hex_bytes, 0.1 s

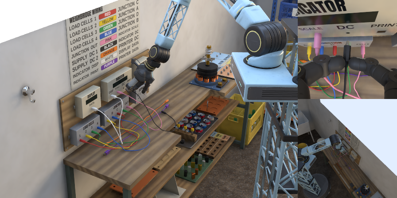R -88 1020 2122, -54 83 17, 53 18 83, 5, tips 0 -16 159, 30 95 176, 0 12 161, -30 94 176. Base. Camera 2041, 0 45 89, 100 -1 0

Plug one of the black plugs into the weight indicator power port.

81D80080C800800800FFE800800800800800800800800800800800800800800800
